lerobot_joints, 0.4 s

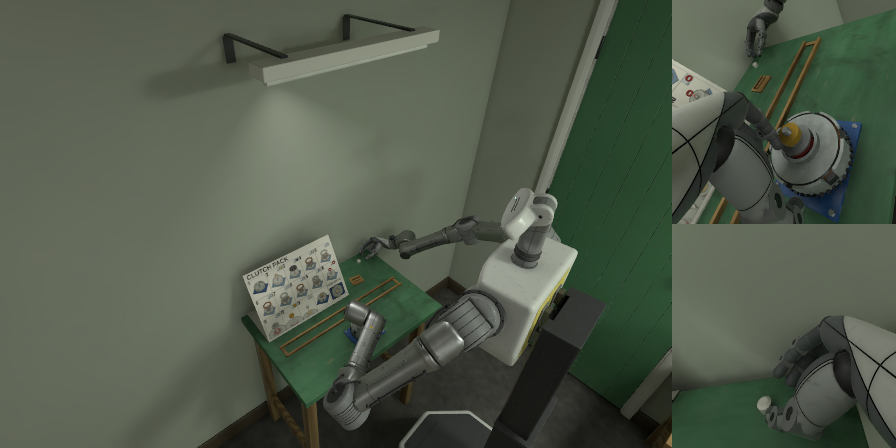R joints 49 35 -81 49 69 8 75, 813 -232 33, 26 76 -60, 94 -33 -1, 32, tips 15 27 134, 26 75 135, 7 75 135, -11 44 71. L joints 25 51 -58 122 34 -53 22, 504 147 90, 0 0 -100, -64 77 0, 39, tips 13 -12 129, 15 -86 130, 7 -47 80, -11 -43 71. Torso joints 903. Camera -148 935 1377, 56 -56 -61, -71 -70 -1
{"right_j1.pos": 48.5, "right_j2.pos": 35.0, "right_j3.pos": -80.5, "right_j4.pos": 49.5, "right_j5.pos": 68.8, "right_j6.pos": 7.9, "right_j7.pos": 75.1, "right_grip.pos": 31, "right_thumb_x.pos": 14.6, "right_thumb_y.pos": 26.6, "right_thumb_z.pos": 134.0, "right_index_x.pos": 25.7, "right_index_y.pos": 74.8, "right_index_z.pos": 135.5, "right_middle_x.pos": 6.8, "right_middle_y.pos": 74.8, "right_middle_z.pos": 135.3, "right_ring_x.pos": -10.9, "right_ring_y.pos": 43.5, "right_ring_z.pos": 71.1, "left_j1.pos": 25.0, "left_j2.pos": 51.1, "left_j3.pos": -57.8, "left_j4.pos": 122.2, "left_j5.pos": 34.2, "left_j6.pos": -52.5, "left_j7.pos": 21.5, "left_grip.pos": 37, "left_thumb_x.pos": 12.7, "left_thumb_y.pos": -11.7, "left_thumb_z.pos": 129.2, "left_index_x.pos": 15.1, "left_index_y.pos": -86.2, "left_index_z.pos": 130.2, "left_middle_x.pos": 6.8, "left_middle_y.pos": -47.1, "left_middle_z.pos": 80.0, "left_ring_x.pos": -10.7, "left_ring_y.pos": -43.4, "left_ring_z.pos": 70.9, "t1.pos": 902.9}

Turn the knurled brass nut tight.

{"right_j1.pos": 48.4, "right_j2.pos": 35.1, "right_j3.pos": -80.2, "right_j4.pos": 49.6, "right_j5.pos": 68.7, "right_j6.pos": 7.7, "right_j7.pos": 74.8, "right_grip.pos": 31, "right_thumb_x.pos": 14.5, "right_thumb_y.pos": 26.7, "right_thumb_z.pos": 134.1, "right_index_x.pos": 25.7, "right_index_y.pos": 74.5, "right_index_z.pos": 135.2, "right_middle_x.pos": 6.7, "right_middle_y.pos": 74.5, "right_middle_z.pos": 135.3, "right_ring_x.pos": -10.9, "right_ring_y.pos": 43.2, "right_ring_z.pos": 71.1, "left_j1.pos": 26.2, "left_j2.pos": 47.4, "left_j3.pos": -58.9, "left_j4.pos": 121.5, "left_j5.pos": 32.2, "left_j6.pos": -55.0, "left_j7.pos": 22.7, "left_grip.pos": 40, "left_thumb_x.pos": 12.5, "left_thumb_y.pos": -11.7, "left_thumb_z.pos": 128.9, "left_index_x.pos": 17.0, "left_index_y.pos": -91.1, "left_index_z.pos": 130.7, "left_middle_x.pos": 6.8, "left_middle_y.pos": -47.1, "left_middle_z.pos": 79.4, "left_ring_x.pos": -10.7, "left_ring_y.pos": -43.5, "left_ring_z.pos": 70.8, "t1.pos": 902.8}
